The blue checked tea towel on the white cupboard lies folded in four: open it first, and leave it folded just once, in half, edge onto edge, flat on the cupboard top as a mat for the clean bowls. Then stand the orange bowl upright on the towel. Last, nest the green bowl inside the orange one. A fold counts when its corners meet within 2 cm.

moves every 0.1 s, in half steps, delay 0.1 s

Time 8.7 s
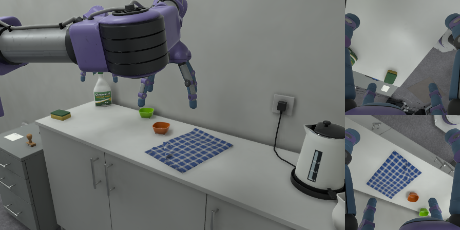C521 R499565469500600500435500576195t500390679i609500679m500609679r391500679 L416577590500600500565500424195t500610679i610500679m500390679r390500679

hold
Ri503500499r497500499
Ri513500494r487500494
Ri523500489r477500489
Ri526500486r474500486
Ri522500486r478500486
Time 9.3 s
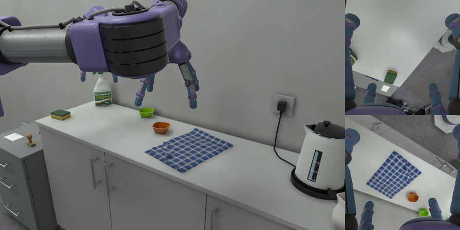C521 R499565469500600500435500576195t500390679i630500670m500609679r370500670 L416577590500600500565500424195t500610679i610500679m500390679r390500679

Ri516500488r484500488
hold
hold
R502502501t500501500m500499500
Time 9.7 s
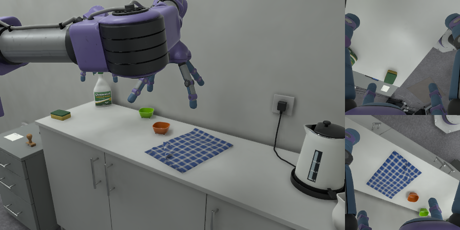C521 R499565469500600500435500576195t500390679i645500658m500609679r355500658 L416577590500600500565500424195t500610679i610500679m500390679r390500679

R506512508503492499500t500512500m500488500
R510524516506486500500
R507534523508482500500t500511500m500489500
R506538529509480499500t500507499m500490499
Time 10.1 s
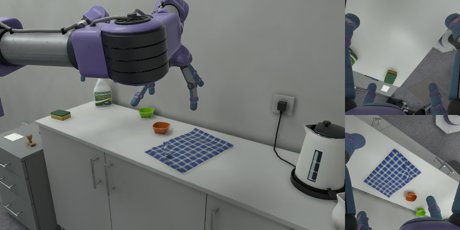C521 R500569472500600504429498570175t500402679i646500658m500597679r354500658 L416577590500600500565500424195t500610679i610500679m500390679r390500679

R502538532509478497500t500505500m500489500
R502542540511474497500t500505500m500489500
R500548548511472497500t500506500m500488500
R499554556511470497500t500508500m500489500
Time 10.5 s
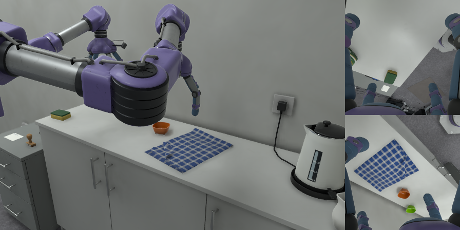C521 R501578481500599511417494556155t500409679i646500658m500584679r354500658 L416577590500600500565500424195t500610679i610500679m500390679r390500679

R500558561512468495500t500508500m500489500
R501558563510468495500t500508500m500488500
R500558565508468494500t500508500m500488500
R499560571508466494500t500508500m500488500
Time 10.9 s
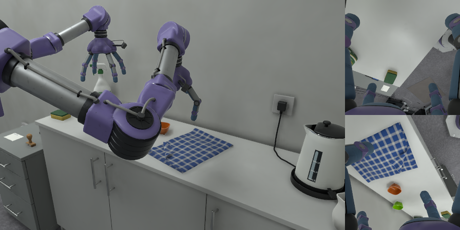C521 R501590494499598518406492534131t500420679i646500658m500570679r354500658 L416577590500600500565500424195t500610679i610500679m500390679r390500679

R495560576506464494500t500508500m500488500
R493560584504464493500t500508500m500488500
R491558589502464492500t500510500m500488500
R486556590502464492500t500512500m500487500
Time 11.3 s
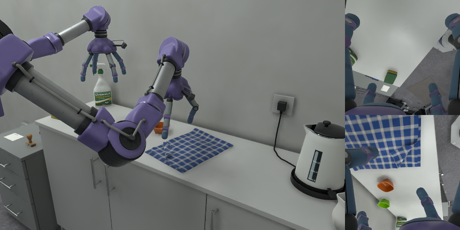C521 R499604513496598520400495504103t500432679i646500658m500555679r354500658 L416577590500600500565500424195t500610679i610500679m500390679r390500679

R482552591499462491500t500512500m500487500
R478548591496462492500t500512500m500487500
R474542590494464492500t500512500m500487500
R472540588494464492500t500512500m500494500
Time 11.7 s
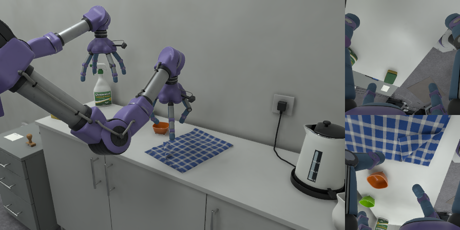C521 R494613530495599516402498480077t500445679i646500658m500542679r354500658 L416577590500600500565500424195t500610679i610500679m500390679r390500679

R469536585492464491500t500512500m500494500
R468534582492464493500t500512500m500496500
R466530582492466493500t500512500
R465528579492466491500t500504498m500492497
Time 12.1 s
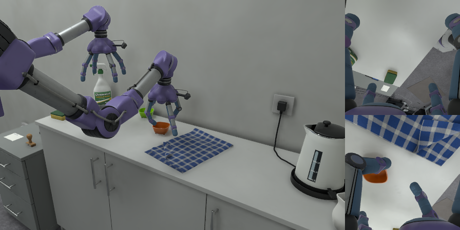C521 R486621549495600507412499452054t500462679i646500658m500535679r354500658 L416577590500600500565500424195t500610679i610500679m500390679r390500679

R461528576490464491500t500510495i497500503m500482492r503500503
R461526570492466491500t500503499i500500499m500496498r500500499
R468520555494472492500t500508498i497500502m500493497r503500502
R478512535495480494500t500510497i493500505m500491496r507500505
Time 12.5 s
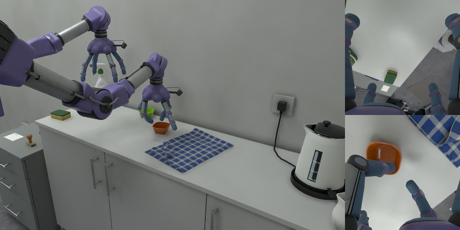C521 R479626562499600500426499433037t500469676i643500660m500525675r357500659 L416577590500600500565500424195t500610679i610500679m500390679r390500679

R491506516t500498502i502500498m500509503r498500498
Rm500512505
hold
Ri503500498
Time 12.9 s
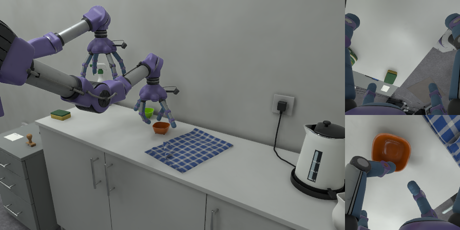C521 R478626563500600500427499431047t500466678i645500658m500533678r355500658 L416577590500600500565500424195t500610679i610500679m500390679r390500679

R502500501
R502512501 L490500505500498500500
R500530500 L474500515500496500500
R496548499 L454500527500492500500
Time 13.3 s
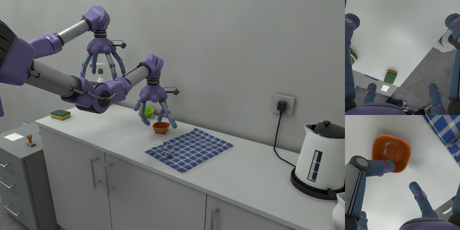C521 R478629563500600500427500431050t500465679i646500657m500535679r355500657 L413577592500600500566500425195t500610679i610500679m500390679r390500679

R494556498 L434500538500488500500
R485544502 L423500545500486500500
R468522507 L420502548500486500500
R450506514 L420500548499486502500
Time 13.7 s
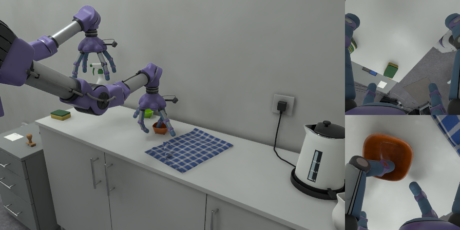C521 R475637564500600500427499431050t500465679i646500657m500535679r355500657 L399577600501600501573500431195t500610679i610500679m500390679r390500679

R438500518 L419500546499486502500
R429500520 L420500546500486500500
R424500520 L420500548500486500500
R422500522 L430500543500486500500
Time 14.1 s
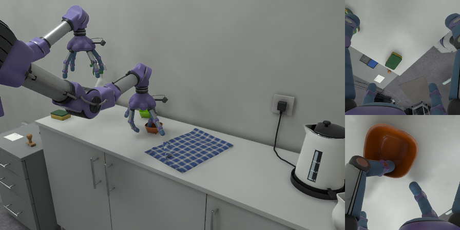C521 R458637568500600500427500432050t500465679i646500657m500535679r355500657 L379577611500600500580500440195t500610679i610500679m500390679r390500679

R422500522 L446500533500490500500
R423502520 L467500517499494502500
R422500522 L487500507
R424500522
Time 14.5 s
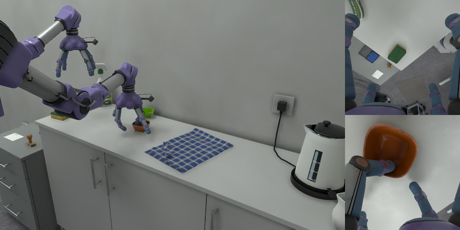C521 R444638572500600500427500432050t500465679i646500657m500535679r355500657 L374577615500600500582500443195t500610679i610500679m500390679r390500679

R426500521
R450494514
R484486503
R508466496
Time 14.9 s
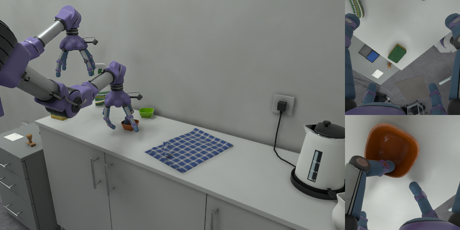C521 R434636575500600500427500431050t500465679i646500657m500535679r355500657 L374577615500600500582500443195t500610679i610500679m500390679r390500679

R514440494t500501500m500499500
R524438482499510502500t500504500m500495500
R541458463499524504500
R553482445498532506500t500501500m500498499
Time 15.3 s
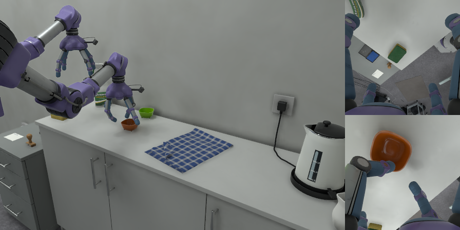C521 R439625571499600500422499437044t500468679i646500657m500532679r355500657 L374577615500600500582500443195t500610679i610500679m500390679r390500679

R557496438498536508500t500506498i498500502m500491496r502500502
R556502436498538508500t500501500i499500500m500499500r499500500
R558502434498540508500t500505498i498500502m500492497r502500502
R558502434498540508500t500508496i495500504m500488495r507500506
